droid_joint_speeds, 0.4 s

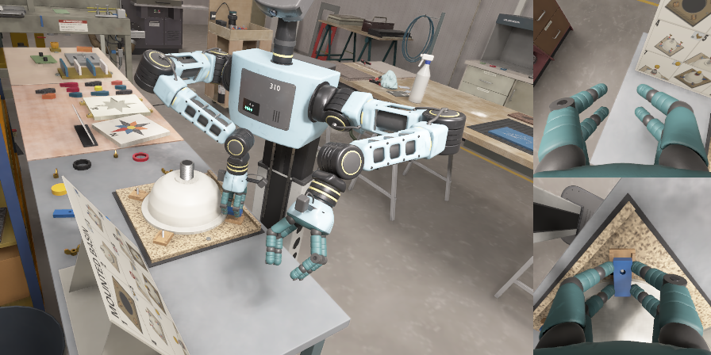R joints 98 2 -115 111 -92 64 -96, 289 52 54, 0 0 -100, 91 41 0, 18, tips 19 -16 130, 19 18 131, -19 18 130, -19 -17 130. L joints -37 103 36 110 -102 52 -55, 555 383 230, 61 -1 -79, -1 -100 0, 38, tips 18 27 131, 19 -27 131, -19 -27 131, -19 27 130. Torso joints 772. Base. Camera 1037 600 712, -74 -45 -50, -57 81 13

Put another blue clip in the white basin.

[-0.02, -0.03, -0.05, -0.03, -0.03, -0.05, 0.01, 0.97, 0.000, 0.000, 0.000, 0.000, 0.000, 0.000, 0.000, 0.000, 0.000, 0.000, 0.000, 0.000, 0.00, 0.00, 0.00, 0.00, 0.00, 0.00, 0.00, 0.66, 0.000, 0.000, 0.000, 0.000, 0.000, 0.000, 0.000, 0.000, 0.000, 0.000, 0.000, 0.000, 0.000, 0.000, 0.000, 0.000]
